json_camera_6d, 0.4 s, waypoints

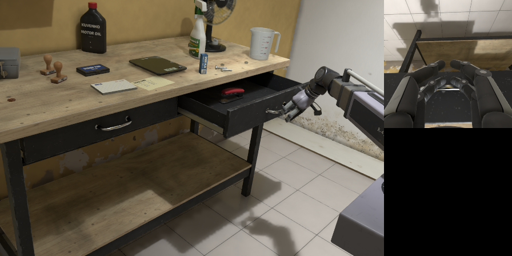R 406 -52 1576, -44 57 70, -71 25 -66, 7, tips 18 -12 146, 18 12 147, -18 12 147, -18 -12 146. Camera 645, 9 -89 -44
{"arm": {"position": [0.406, -0.052, 1.576], "rotation": [0.548, 0.784, -0.292, -0.711, 0.253, -0.657], "gripper": 0.007, "thumb": [0.018, -0.012, 0.146], "index": [0.018, 0.012, 0.147], "middle": [-0.018, 0.012, 0.147], "ring": [-0.018, -0.012, 0.146]}}

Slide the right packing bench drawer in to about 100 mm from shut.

{"arm": {"position": [0.327, -0.094, 1.644], "rotation": [0.546, 0.786, -0.290, -0.711, 0.252, -0.657], "gripper": 0.008, "thumb": [0.018, -0.012, 0.146], "index": [0.018, 0.012, 0.146], "middle": [-0.018, 0.012, 0.146], "ring": [-0.018, -0.012, 0.147]}}
